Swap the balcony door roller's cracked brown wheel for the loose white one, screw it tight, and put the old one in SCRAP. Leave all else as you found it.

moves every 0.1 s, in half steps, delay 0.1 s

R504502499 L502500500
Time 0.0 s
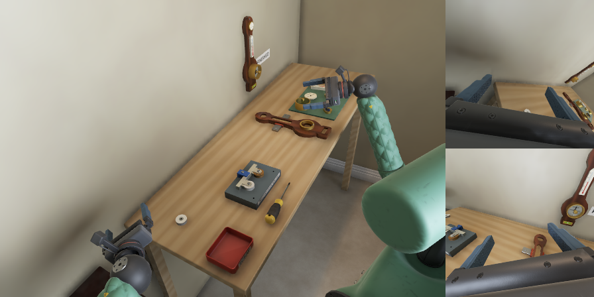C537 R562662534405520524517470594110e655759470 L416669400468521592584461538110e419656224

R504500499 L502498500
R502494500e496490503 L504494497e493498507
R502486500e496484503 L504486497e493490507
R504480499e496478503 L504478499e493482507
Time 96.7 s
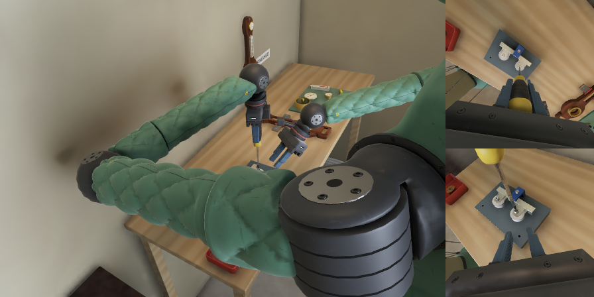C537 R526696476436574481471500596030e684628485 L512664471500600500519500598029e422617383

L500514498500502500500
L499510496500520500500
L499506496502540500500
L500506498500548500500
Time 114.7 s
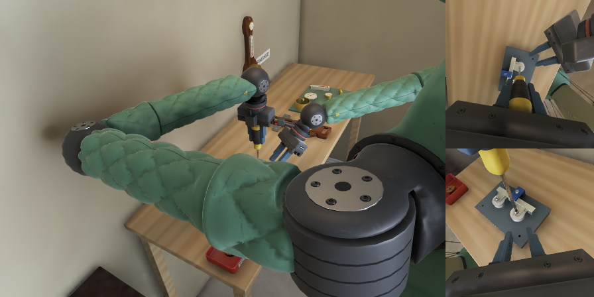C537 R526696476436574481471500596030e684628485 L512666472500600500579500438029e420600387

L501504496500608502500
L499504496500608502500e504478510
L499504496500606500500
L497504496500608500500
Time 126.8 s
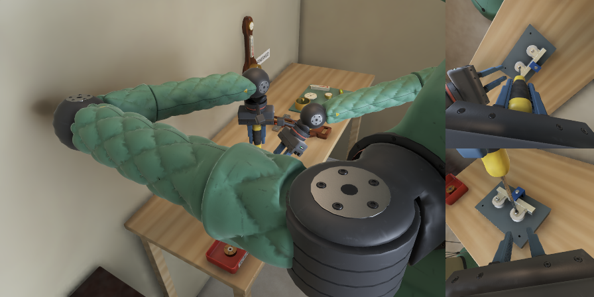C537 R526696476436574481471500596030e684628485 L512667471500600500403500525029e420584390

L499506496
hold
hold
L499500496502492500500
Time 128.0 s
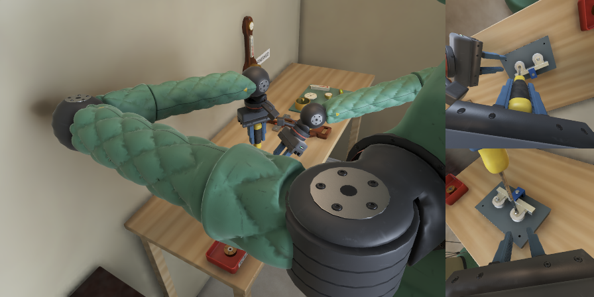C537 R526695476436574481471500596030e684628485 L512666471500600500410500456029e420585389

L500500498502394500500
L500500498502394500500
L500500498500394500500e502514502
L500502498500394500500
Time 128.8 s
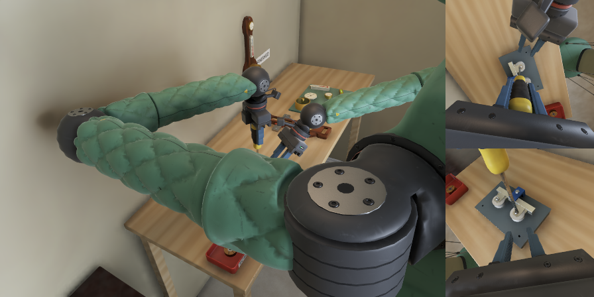C537 R526696476436574481471500596030e684628485 L512666472500600500547500412029e419593388

L500500498502394500500
L500500498502394500500
L497502496500394500500
L497502496500396500500
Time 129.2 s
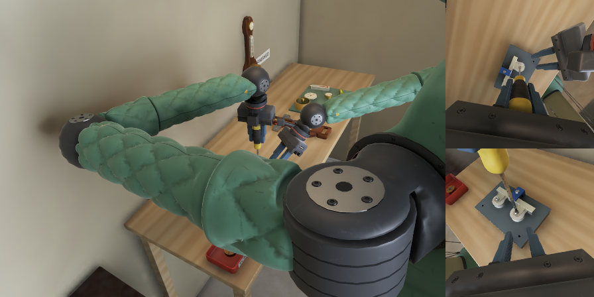C537 R526696476436574481471500596030e684628485 L512666472500600500596500473029e419596387

L499500496500394500500e504518501
L499500496500394500500
L500500498500396500500
L499502496502396500500
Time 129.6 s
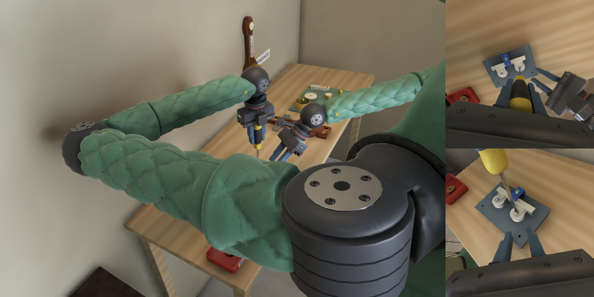C537 R526696476436574481471500596030e684628485 L512666472500600500587500550029e420600387

L499502496502400500500
L499506496500438500500
L500510498500486500500
L500510498500542500500e503490508
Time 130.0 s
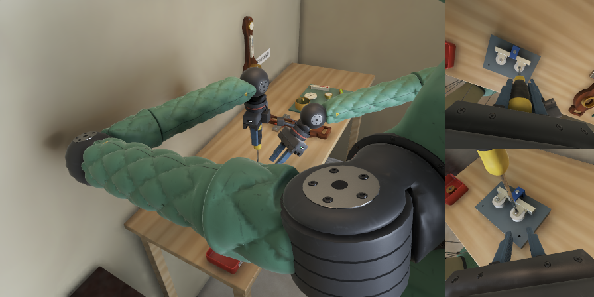C537 R526696476436574481471500596030e684628485 L512666471500600500538500592029e420605385

L500508498500584502500e502478510
L500508498500604502500e502478510
L500508498500606500500e501482508
L499508496500606500500e501484506
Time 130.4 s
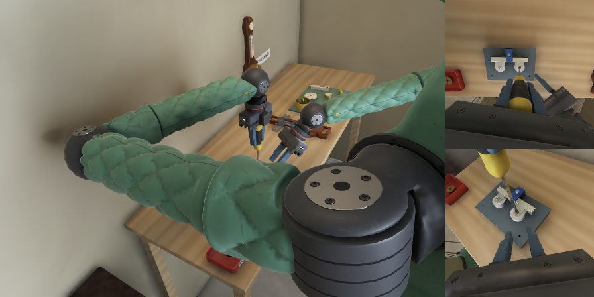C537 R526696476436574481471500596030e684628485 L512667472500600500579500562029e420601387

L499508496500610500500e504480510
L499508496500608502500
L501508496500606502500
L499508496500608500500
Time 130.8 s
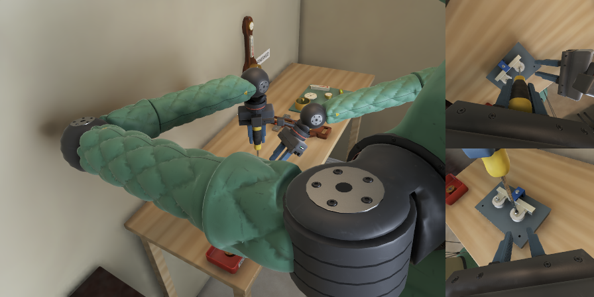C537 R526696476436574481471500596030e684628485 L512667472500600500599500488029e420597388

L499508496500606500500
L499508496500608500500
L499508496500610500500
L499508496500606500500e506484509
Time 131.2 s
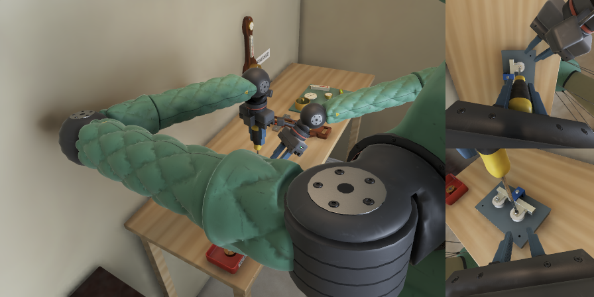C537 R526696476436574481471500596030e684628485 L513667472500600500560500420029e420593388

L499508496500608500500e503480508
L499508496500608500500
L499508494502604500500
L499508496502582500500
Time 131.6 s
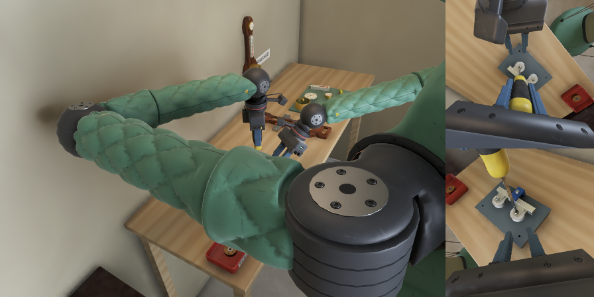C537 R526696476436574481471500596030e684628485 L513667471500600499485499401029e420589389

L497508496500554500500
L497508496500528500500
L499508496
hold
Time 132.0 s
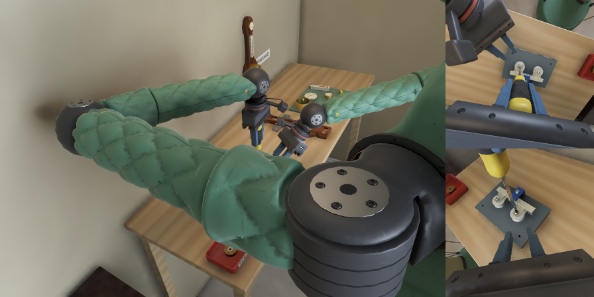C537 R526696476436574481471500596030e684628485 L512667471500600500448500415030e420588389

hold
L499504496500496500500
L499500496500486500500
L499488496500488500500
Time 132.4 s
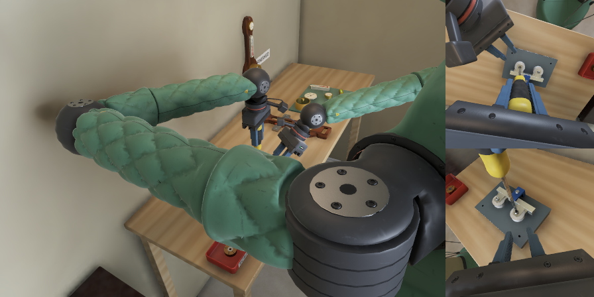C537 R526696476436574481471500596030e684628485 L513667471500600500448500414030e420588389

L497474494502492500500
L490464490505480493500
L481466483508460486500
L469476475508438478500e456514435
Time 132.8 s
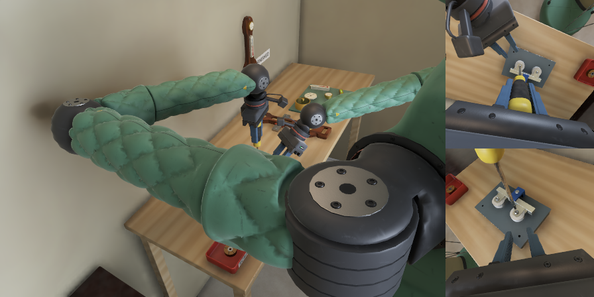C537 R526695476436574481471500596030e684628485 L512662471501600501459502409030e418586387

L460490470509422470500
L456498469506414464500
R502498498500500500524 L456502469503414461500
R508480501 L458504471499416458500e460546397
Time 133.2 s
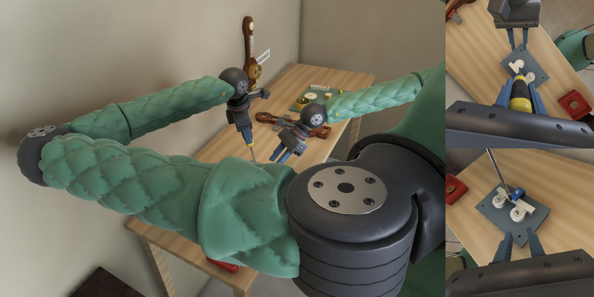C537 R525695476436574481471500596030e684628485 L504659465518598512514510401030e407592368

R512458500 L460504470492418457500
R512432498500498500500 L460506470488418453500
R501412492500494502500e500462514 L460510468485420450500
R468416477499490504500 L460512470483426448500
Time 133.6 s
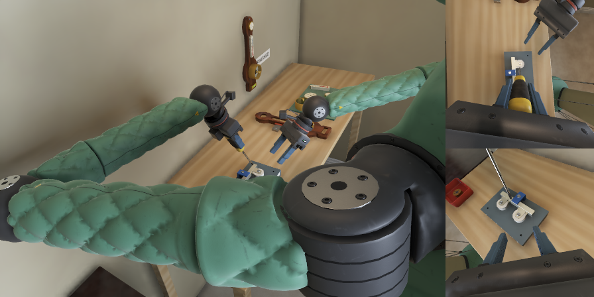C537 R528684476436574480470500596054e688621486 L494660459540588527575486436030e397604338

R434432461497486505500 L461514472478428445500
R414446452495482507500 L463516474474432442500e494532418
R410454451495482507500 L465516476471436440500e497528425
R408454449497482509500 L467518475470442442500e500528431
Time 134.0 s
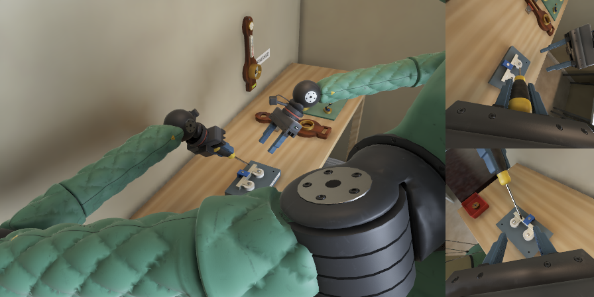C537 R516670469435571472461501592054e677622490 L486662454554575537584449480030e395610323

R412456448497482509500 L474518478473452448500e503526445
R412454448497482509500 L483512485479464459500
R412460450497482507500 L490510490485476472500
R421482453497486507500e402514511 L497504494491488485500
